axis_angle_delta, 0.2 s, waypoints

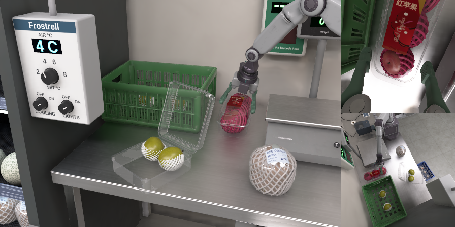R 479 -300 104, 22 -24 -95, -97 -3 -22, 100. Camera 349 861 598, 29 -86 -42, -95 -31 -1

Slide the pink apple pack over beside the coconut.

position: 1.5 0.0 -0.3; rotation: 0.00 0.97 -0.23 2.1
